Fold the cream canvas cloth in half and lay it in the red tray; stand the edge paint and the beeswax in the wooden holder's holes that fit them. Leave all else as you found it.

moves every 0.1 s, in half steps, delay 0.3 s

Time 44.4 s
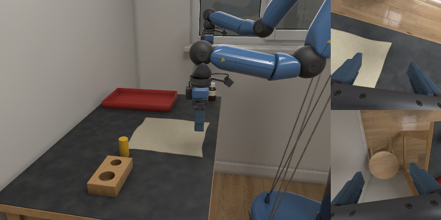C523 R559592659500600500487500401094e615543603 L526604464500600500487500401094e605552462

hold
R500500488500496500500 L504498498500496500500
R501498472500492500500 L509496495500490500500
R501498447500484500500 L516494487500482500500
R501496418500474500500 L523492480500474500497
R502496399500468500500 L531490477500468500500
R503496393500466500486 L534490475500464500486
R502496392501466502500 L532490476500464500500
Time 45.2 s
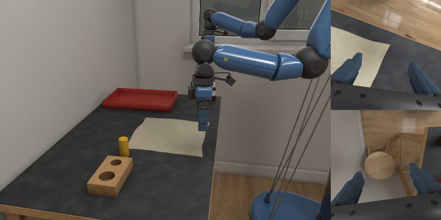C523 R559592647500600500500500400094e618548595 L529602462500600500500500400091e608553461

R501498393502466504470 L531488477500464500484
R501498393500464504500 L531488477500464500500
R501498393500464504472 L532490476500464500491
R501498393500466504500 L532490476500464500500
R500496391500466504500 L531488477500464500500
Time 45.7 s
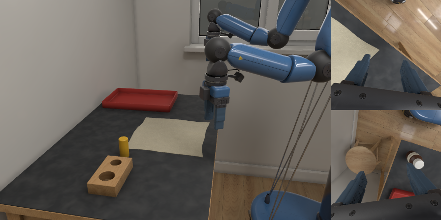C523 R559591614497600502536503407061e628554580 L538599454500600500538500407055e616556460

R498496392500466504500 L532490476500464500500
R499498394500466504500 L531490477501464502500
R501498393500466504500 L531490477499464503500
R500496391500466504500 L531488477499466503500
R500496391499466503500 L532488476499466503500
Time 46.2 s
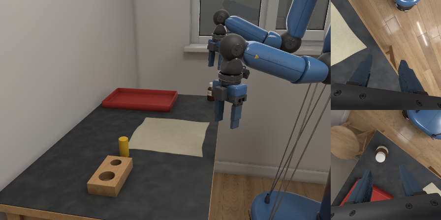C523 R559590587493600502561506421055e637557571 L546597448499600500565501424054e624557459

R500498391498464501500 L531490474499464503500
R500496391498464501500 L530490475500464504500
R500496391498466501500 L531490477500464504500
R500496391499466498500 L531488477500464504500
R500498391499466498500 L531488477500464504500
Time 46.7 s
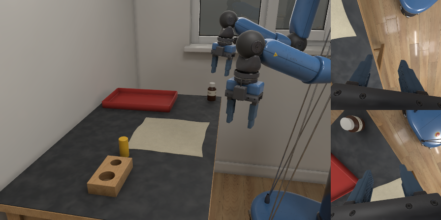C523 R559589557490600499584508446055e640557567 L555593441495600499587504450054e632558460

R500498391499466498500 L530490475500464504500
R500496391501466497500 L530490475499464503500
R500496391503466496500 L531490477499464503500
R500496391502466495500 L532490476500466504500
R500496391502466495500 L531488474502464504500
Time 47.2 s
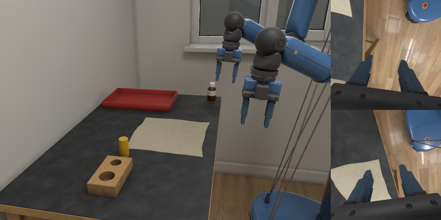C523 R559588524493600498598507480055e632556560 L564590434491600497599508487054e639558462

R502496392502464495500 L530488475502464504500
R502496394503466496500 L527490478501468502500
R502496399503468496500 L524494482501474502500
R502496417503472496500 L517494489500482500500
R501496443501482497500 L506496494500492500500
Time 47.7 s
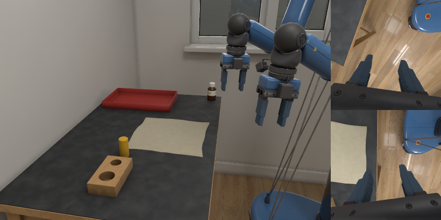C523 R560587497498600499600502510055e621550545 L571588428490599495598511517054e644557465

R499498469499490498500 L502498499
hold
R500498500
hold
L500500500
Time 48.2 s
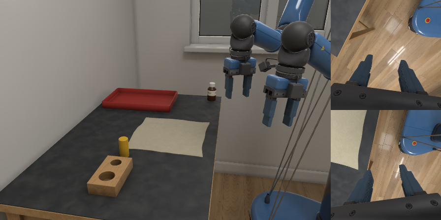C523 R560587483500600500597500525055e617545536 L574587426490599495596511525054e645557466

B502501497
B507503490
B513506479
R496502500 B520508469
B526511461
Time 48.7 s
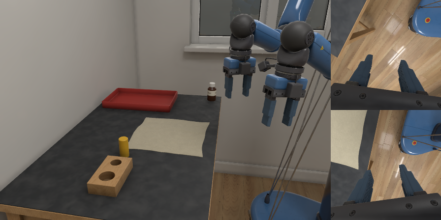C523 R559587484500600500597500524055e616545537 L572587427489599495597512523054e643557466

B530512454
B533513448
B536514444
B537515443
B537515443
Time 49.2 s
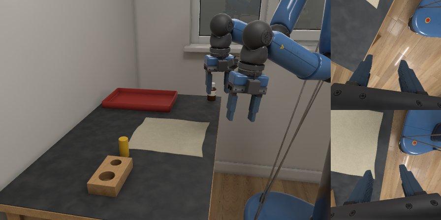C523 R540587497500600500600500508055e605545540 L544587439489599497599511508054e621557466

B535514445
B533513448
B529511454
B525510461
B519508470
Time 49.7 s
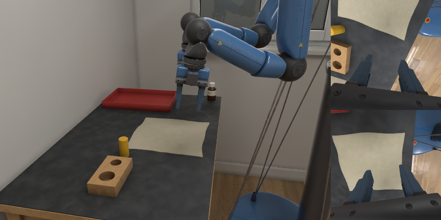C523 R518587520500600500599500487055e591545548 L509587462489599499598511486054e591557472

B513505479
B506503490
hold
hold
hold
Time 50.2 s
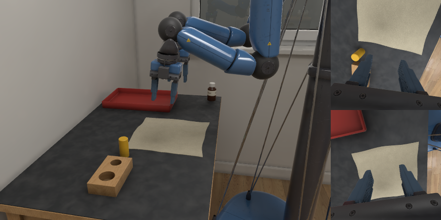C523 R510587533500600500597500477055e585545553 L495587476489599500597511476054e577557477

hold
hold
hold
R500504500 L500504500
R502514499e500514500 L502514499e500514500
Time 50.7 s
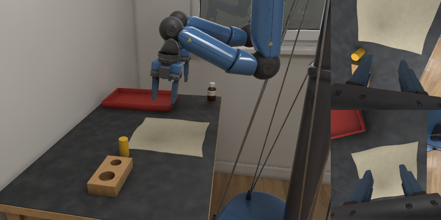C523 R510587532500600500597500477055e586545553 L496587475488599500597512476054e577557477

R502528499e500532500 L502528499e498532501
R500540500e500542500 L502540499e500542500
R498548501e500542500 L500550500e503542501
R498548501e502542499 L498550501e503540501
R500546500e503542501 L498544501e502540499
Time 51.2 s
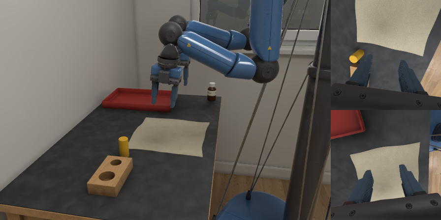C523 R510593532500600500597500477055e586551553 L496593475488599500596512476054e577563477

R502542499e500540500 L500540500e500540500
R502538499e500540500 L502538499e500540500
R500536500e500540500 L502536499e500540500
R500538500e500540500 L500538500e500540500
R500538500e500540500 L500538500e500540500
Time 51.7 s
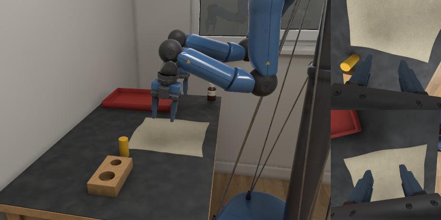C523 R510607532500600500597500477055e586562553 L496607475488599500597511476054e578574477

R500538500e500540500 L500540500e500540500
R500536500e500540500 L500538500e500540500
R500528500e497538499 L501528502e496540500
R500514500e497526499 L500514500e496528500
R500504500
